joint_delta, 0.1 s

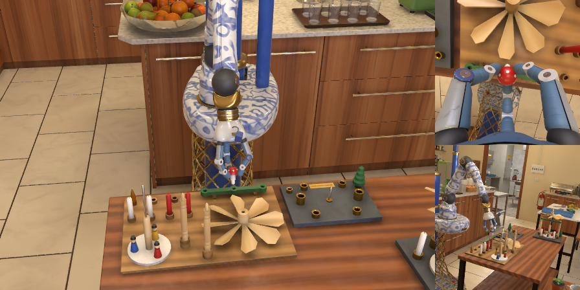R joints -10 18 -3 130 22 12 86, 486 71 102, 34 11 -93, -13 -98 -16, 26, tips 0 -20 146, 17 10 146, -19 11 146. Torso joints 523. Base. Camera 1608 121 901, -84 -7 -53, -8 100 0

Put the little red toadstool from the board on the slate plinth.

R346523423453444570637485t500514493i480488489m519489490 B500500500
